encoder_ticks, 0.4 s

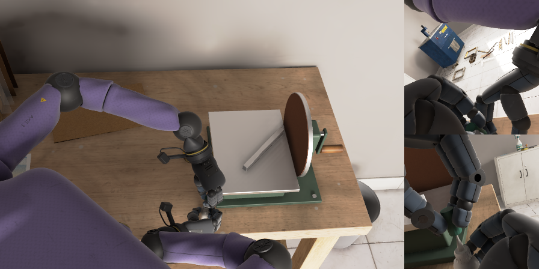R joints 86 3 -124 107 -160 103 20, 478 -16 27, 71 42 -57, 51 -86 0, 15, tips 18 21 105, 26 52 107, 7 52 107. L joints 96 19 -103 83 124 -47 -52, 479 -13 96, -1 -5 -100, 17 98 -5, 2, tips 17 -30 105, 26 -48 106, 7 -48 106. Torso joints 360. Camera -9 -339 1104, 50 36 -79, 64 -76 5
3027,2083,632,3267,223,3217,2278,15,18,21,105,26,52,107,7,52,107,3144,2263,871,2992,3456,1509,1461,2,17,-30,105,26,-48,106,7,-48,106,360

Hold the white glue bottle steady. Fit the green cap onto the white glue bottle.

3027,2083,632,3266,222,3217,2278,0,17,34,103,26,43,103,7,47,105,3130,2262,870,2987,3448,1515,1454,0,18,-43,101,26,-40,102,7,-44,105,360
